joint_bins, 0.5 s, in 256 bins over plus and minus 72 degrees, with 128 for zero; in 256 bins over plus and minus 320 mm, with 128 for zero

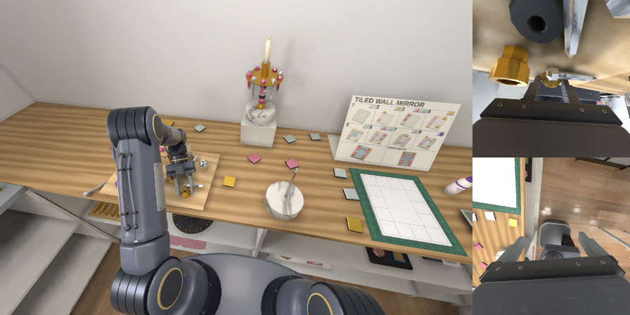R joints -3 -32 -27 88 -35 110 41, 118 -484 1192, 0 0 -100, -98 -21 0, 110. L joints -1 49 -25 84 4 90 5, 376 269 876, -67 -26 -70, 36 -93 0, 42. Torso joints 493. Base. Head 8 49. Camera 49 10 1504, 65 9 -75, 14 -99 0

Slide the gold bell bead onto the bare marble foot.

128 128 128 128 128 128 128 255 118 114 128 130 134 140 142 83 128 128 128 128 128 128
